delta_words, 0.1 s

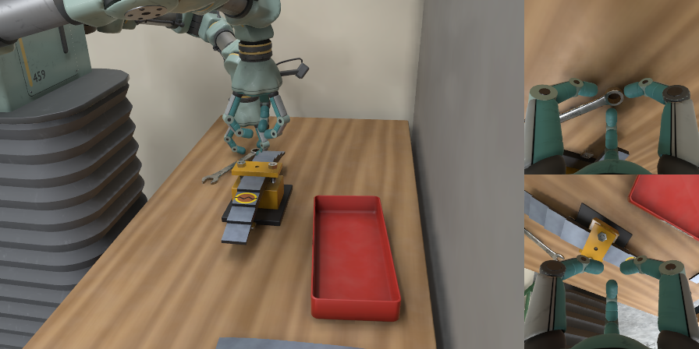R -20 356 906, 1 100 0, -21 0 -98, 27, tips 0 -21 133, 18 11 132, -18 11 132. L -43 520 1209, 5 100 6, 51 -8 86, 41, tips 0 28 133, 26 -15 134, -24 -14 133. Base. Camera 1368, -2 44 90, 100 4 0

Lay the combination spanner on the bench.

R right 0 open 1t500500500i500500500m500500500 L up 16 cw 5 open 1t500500500i499500499m500500499 B500500500
